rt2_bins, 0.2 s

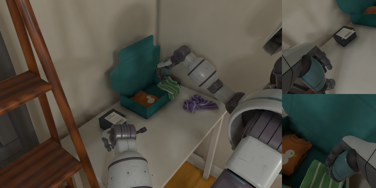R 816 -333 135, 0 0 -100, 100 3 0, 0, tips 22 53 150, 31 70 154, 6 68 153. L 605 311 144, 5 -2 -100, -98 19 -5, 29, tips 21 -33 153, 30 -83 154, 6 -83 154. Base. Camera 7 776 999, 55 -60 -58, -74 -67 -1

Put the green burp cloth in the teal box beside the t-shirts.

0 135 128 119 128 127 128 255 128 128 128 128 128 128 128 128 128 128 128 128 128 128 128 192 128 128 128 128 128 128 128 128 128 128 128 128
